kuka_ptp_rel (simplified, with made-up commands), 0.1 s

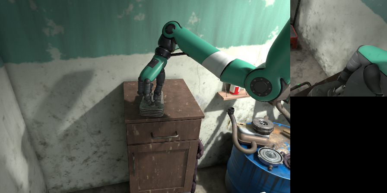R joints -31 9 99 38 -102 -75, 408 343 856, 1 0 -100, -44 90 0, 5, tips 21 39 154, 24 75 156, 9 54 93. Camera -306 542 1297, 84 -20 -50, -24 -97 0

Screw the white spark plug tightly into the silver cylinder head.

PTP_REL {A1 0.21, A2 -1.04, A3 1.23, A4 -0.34, A5 1.71, A6 2.24}
GRIP(0.0)
SET_thumb({thumb_x 1.9, thumb_y 13.5, thumb_z -5.1})
SET_index({index_x 3.0, index_y -13.0, index_z -5.7})
SET_middle({middle_x 0.0, middle_y -1.0, middle_z -2.0})
